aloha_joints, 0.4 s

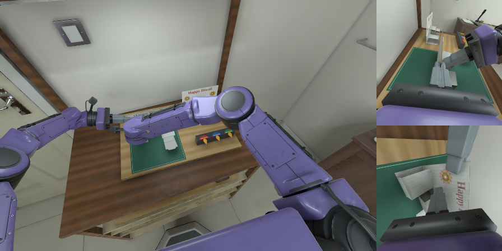R joints 97 -2 61 77 32 69 -10, 621 79 104, 73 3 -68, 68 3 73, 0. L joints 93 23 36 44 57 -87 87, 648 138 133, 3 -94 -34, -100 -4 0, 0. Torso joints 756. Base. Head -15 51. Camera 123 -19 666, 61 -16 -78, -26 -97 0
[1.615, 0.405, 0.636, 0.763, 0.990, -1.514, 1.522, 0.00, 1.689, -0.043, 1.057, 1.339, 0.556, 1.213, -0.173, 0.00, 0.756, 0.000, 0.000, 0.000, -0.259, 0.894]

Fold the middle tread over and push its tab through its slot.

[1.610, 0.402, 0.636, 0.755, 0.990, -1.519, 1.529, 0.00, 1.665, -0.062, 1.030, 1.309, 0.495, 1.198, -0.124, 0.00, 0.756, 0.000, 0.000, 0.000, -0.257, 0.894]
